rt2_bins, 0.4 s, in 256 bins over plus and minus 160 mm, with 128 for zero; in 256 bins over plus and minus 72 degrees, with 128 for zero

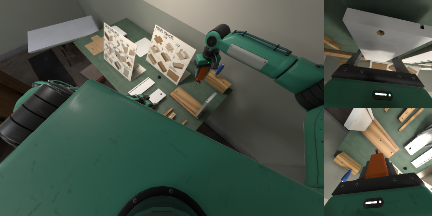R 603 44 291, 0 -1 -100, -61 79 0, 42. L 438 296 33, 68 -21 -71, 30 95 0, 90. Base. Head 28 65. Camera 110 32 772, 37 20 -91, 48 -88 0

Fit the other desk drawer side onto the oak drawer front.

0 128 128 128 128 128 128 180 128 128 149 128 128 128 70 128 128 128 128 128
